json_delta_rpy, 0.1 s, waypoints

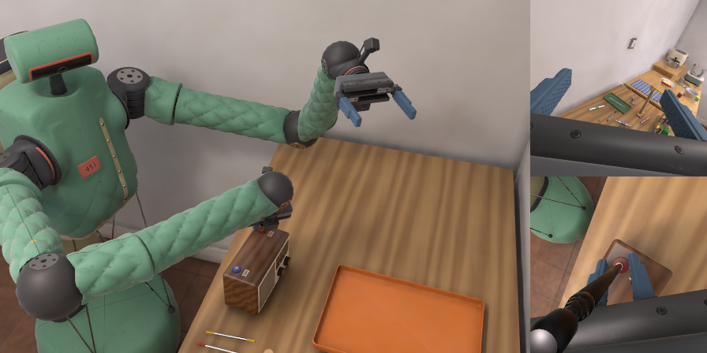R 676 4 141, -31 30 -90, 70 72 0, 25. L 937 32 535, 72 -69 -7, -68 -73 7, 110. Base. Camera 1190 -929 1171, -37 68 -63, 88 47 0

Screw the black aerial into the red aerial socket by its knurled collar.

{"right": {"position": {"x": 0.1, "y": 0.6, "z": 0.6}, "rotation": {"roll": 0.0, "pitch": 0.0, "yaw": 14.7}}, "left": {"position": {"x": 0.5, "y": 0.0, "z": -0.2}, "rotation": {"roll": 0.0, "pitch": -0.1, "yaw": 0.0}}}
